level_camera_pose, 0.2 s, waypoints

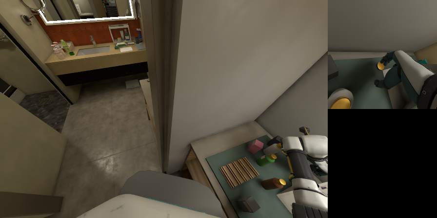R 722 630 157, 0 100 -3, 93 -1 -37, 57, tips 15 11 124, 23 83 125, 7 83 125, -10 40 66, -21 40 59. Base. Camera 719, 0 75 66, 100 0 0
R681657289500600497593499463057t500500500i500500500m500500500r500500500l500500500 B500500500

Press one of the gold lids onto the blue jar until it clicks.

R688662282500600499586500449057t500501500i501500500
